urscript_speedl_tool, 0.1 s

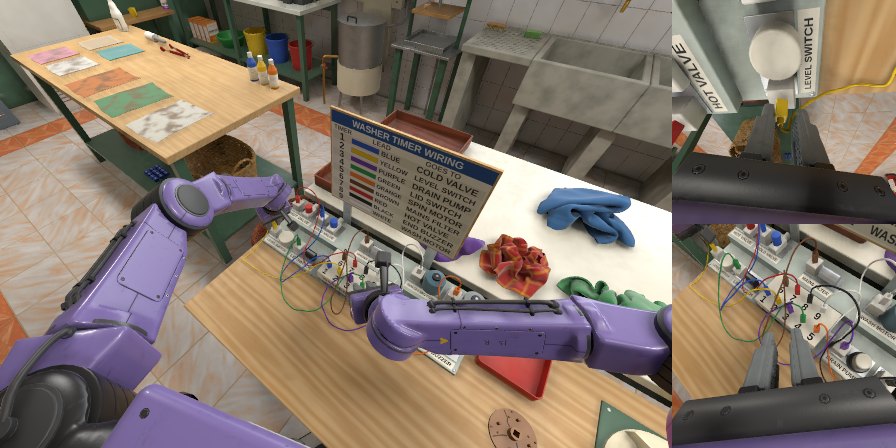R 60 573 303, -15 73 67, 98 0 22, 18. L -210 721 625, -21 94 28, -81 -1 -58, 24. Base. Camera 799, 0 76 65, 100 0 0

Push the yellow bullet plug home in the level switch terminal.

speedl(in_tool([0.000, 0.000, 0.000, 0.00, 0.00, 0.00]), a=5) # right
rq_move(207) # right
speedl(in_tool([0.013, -0.021, 0.031, 0.06, 0.05, -0.02]), a=5) # left
rq_move(190) # left
set_base([0.000, 0.000, -0.01])
